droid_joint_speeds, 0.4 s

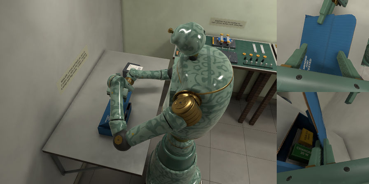R joints 11 22 -17 95 116 -73 -108, 429 -87 141, 22 95 -20, 64 1 77, 5. L joints 59 23 -58 113 103 -116 21, 405 5 234, 10 -34 -93, -99 2 -11, 69. Torso joints 408. Base. Camera 123 811 1145, 14 -69 -71, -98 -20 1

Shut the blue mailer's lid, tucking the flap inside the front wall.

[0.00, 0.00, 0.00, -0.01, 0.01, 0.00, -0.01, 1.00, 0.02, -0.22, -0.34, -0.01, -0.30, -0.12, 0.34, 0.37, 0.002, 0.000, 0.000, 0.000]
